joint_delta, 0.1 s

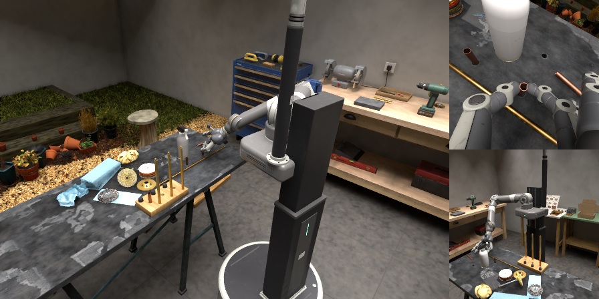R joints 69 91 57 116 45 -23 -49, 628 10 56, 57 42 -70, 67 -74 10, 9, tips 0 -19 176, 30 108 170, 0 13 178, -30 94 176. Torso joints 894. Base. Camera -718 991 1024, 66 -56 -51, -64 -77 3

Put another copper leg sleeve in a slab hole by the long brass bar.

R498501499497506501494491t500513495i500500500m500481491 B500500500
